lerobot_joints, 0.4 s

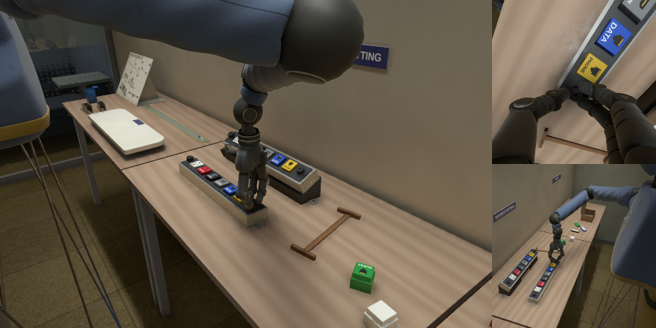R joints 72 48 -100 113 -73 -20 124, 607 -256 854, 0 0 -100, 88 48 0, 14, tips 0 -19 176, 15 18 177, -15 17 177. Torso joints 865. Base. Camera 92 -992 1396, 51 75 -43, 82 -58 -4
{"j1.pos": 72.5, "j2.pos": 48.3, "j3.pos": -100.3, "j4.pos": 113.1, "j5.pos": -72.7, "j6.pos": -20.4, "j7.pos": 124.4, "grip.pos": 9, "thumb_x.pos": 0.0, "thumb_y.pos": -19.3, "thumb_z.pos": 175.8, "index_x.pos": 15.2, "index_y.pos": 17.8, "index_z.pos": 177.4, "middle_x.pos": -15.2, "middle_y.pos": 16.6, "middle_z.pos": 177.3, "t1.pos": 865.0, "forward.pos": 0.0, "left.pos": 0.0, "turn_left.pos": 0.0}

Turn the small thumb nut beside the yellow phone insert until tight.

{"j1.pos": 70.0, "j2.pos": 48.4, "j3.pos": -96.8, "j4.pos": 112.7, "j5.pos": -74.8, "j6.pos": -20.9, "j7.pos": 165.2, "grip.pos": 0, "thumb_x.pos": 0.0, "thumb_y.pos": -0.5, "thumb_z.pos": 167.8, "index_x.pos": 15.2, "index_y.pos": 3.7, "index_z.pos": 172.2, "middle_x.pos": -15.2, "middle_y.pos": 2.9, "middle_z.pos": 172.0, "t1.pos": 865.4, "forward.pos": 0.0, "left.pos": 0.0, "turn_left.pos": 0.0}
